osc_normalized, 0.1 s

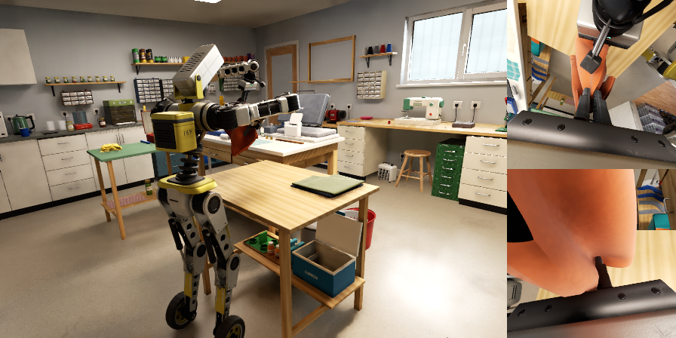R 462 1 276, -1 68 -73, 100 1 0, 15. L 468 15 459, 0 39 -92, -100 0 0, 7. Base. Camera -924 -1046 549, 78 57 -27, 58 -82 -5

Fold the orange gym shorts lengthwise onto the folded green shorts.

[0.004, -0.003, 0.002, 0.000, 0.000, 0.000, 0.87, 0.000, 0.000, 0.000, 0.000, 0.000, 0.000, 0.90, 0.000, 0.000, 0.000]
